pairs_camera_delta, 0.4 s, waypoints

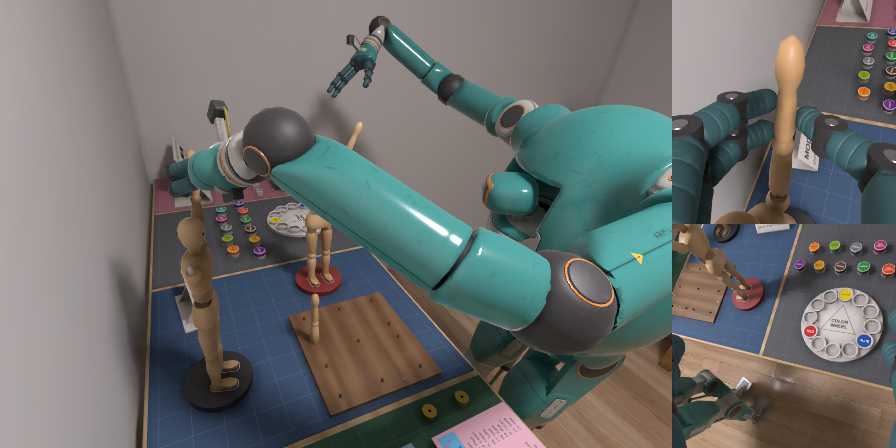R 39 -412 1061, -43 87 -22, -65 -13 75, 126, tips 0 -75 146, 12 74 147, -12 74 147. L -212 -61 531, -66 8 75, 74 -12 66, 11, tips 0 15 146, 12 -12 146, -12 -13 147. Base. Camera 584, 4 -87 -49

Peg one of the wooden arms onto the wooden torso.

R: position x=+0 y=+0 z=+0 | L: position x=+0 y=+2 z=+0 rotation rx=-0.4 ry=+0.0 rz=-0.1 grip=-4 thumb thumb_x=+0 thumb_y=-2 thumb_z=-1 index index_x=+0 index_y=+1 index_z=+0 middle middle_x=+0 middle_y=+2 middle_z=-1 | base forward=+0 left=+0 turn_left=+0.0
